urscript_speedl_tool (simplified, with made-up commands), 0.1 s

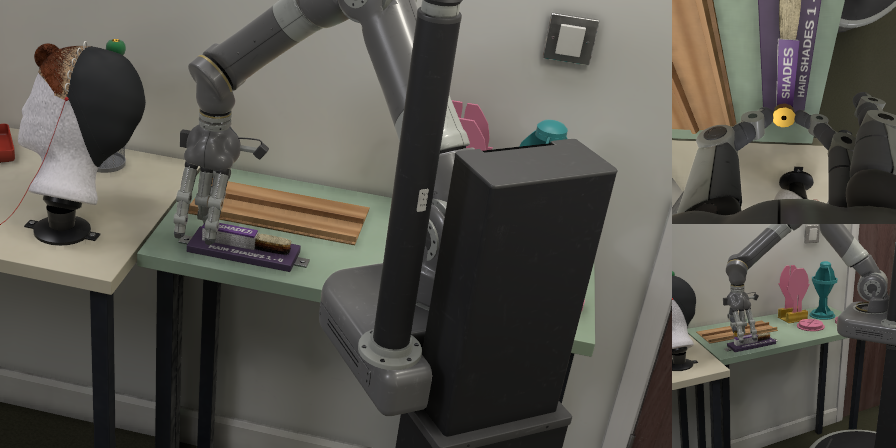R -149 975 1749, 0 100 0, -21 0 -98, 26, tips 0 -26 175, 30 98 175, 0 24 178, -30 94 177. Base. Camera 1059, 5 49 87, 100 -9 0

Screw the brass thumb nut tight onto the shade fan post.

speedl(in_tool([-0.006, 0.003, 0.015, 0.00, 0.00, 0.00]), a=5)
rq_move(235)
set_thumb([0.000, 0.000, 0.000])
set_index([0.000, 0.000, 0.000])
set_middle([0.000, 0.000, 0.000])
set_ring([0.000, 0.000, 0.000])
set_base([0.000, 0.000, 0.00])
